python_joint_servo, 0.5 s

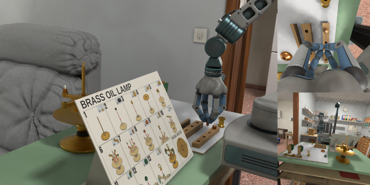R joints 96 -111 9 136 0 35 -120, 305 -97 80, 1 0 -100, -70 72 -1, 11, tips 0 -14 157, 15 0 157, 0 16 157, -15 0 157. Torso joints 589. Base. Camera -136 1074 498, 52 -81 -26, -84 -55 4
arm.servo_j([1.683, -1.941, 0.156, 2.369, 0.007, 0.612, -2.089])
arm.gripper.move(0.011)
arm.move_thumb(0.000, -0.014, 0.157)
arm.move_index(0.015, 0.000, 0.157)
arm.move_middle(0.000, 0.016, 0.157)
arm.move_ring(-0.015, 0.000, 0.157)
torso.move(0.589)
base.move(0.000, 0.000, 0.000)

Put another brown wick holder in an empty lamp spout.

arm.servo_j([1.472, -1.772, 0.217, 1.988, 0.014, 0.935, -1.572])
arm.gripper.move(0.000)
arm.move_thumb(0.000, -0.006, 0.153)
arm.move_index(0.003, 0.000, 0.151)
arm.move_middle(0.000, 0.003, 0.151)
arm.move_ring(-0.002, 0.000, 0.151)
